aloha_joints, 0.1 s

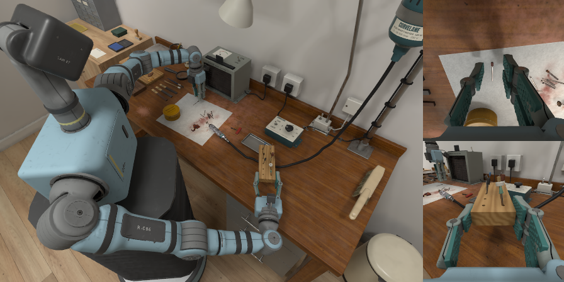R joints 43 -1 31 88 -77 74, 525 27 93, 18 98 -7, 98 -19 0, 58. L joints -2 73 73 75 -84 -152, 285 583 46, 0 -1 -100, 70 -71 1, 30. Torso joints 309. Camera 335 -406 846, 0 64 -77, 100 -6 -5
[-0.028, 1.276, 1.273, 1.304, -1.462, -2.651, 0.25, 0.753, -0.025, 0.536, 1.544, -1.351, 1.298, 0.48, 0.309]

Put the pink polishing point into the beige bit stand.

[-0.027, 1.272, 1.274, 1.296, -1.463, -2.648, 0.25, 0.749, -0.025, 0.541, 1.548, -1.353, 1.299, 0.40, 0.309]
